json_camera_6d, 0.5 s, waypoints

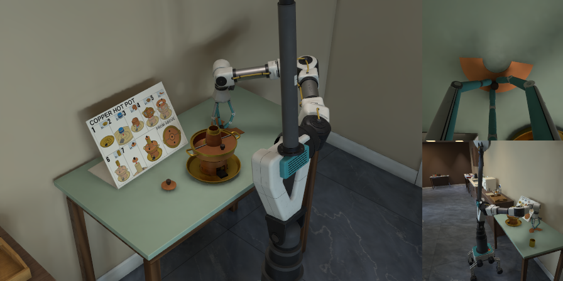R 46 -69 2581, 0 82 58, 37 53 -76, 17, tips 0 -9 200, 15 8 200, -16 9 199. Base. Camera 1449, 0 -82 -58
{"arm": {"position": [0.046, -0.069, 2.581], "rotation": [0.928, -0.216, 0.302, 0.371, 0.534, -0.760], "gripper": 0.017, "thumb": [0.000, -0.009, 0.200], "index": [0.015, 0.008, 0.200], "middle": [-0.016, 0.009, 0.199]}, "base": [0.000, 0.000, 0.000]}

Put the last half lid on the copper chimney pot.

{"arm": {"position": [0.036, -0.120, 2.525], "rotation": [0.976, -0.130, 0.174, 0.217, 0.558, -0.801], "gripper": 0.015, "thumb": [0.000, 0.010, 0.190], "index": [-0.015, -0.009, 0.186], "middle": [0.012, -0.007, 0.187]}, "base": [0.000, 0.000, 0.000]}
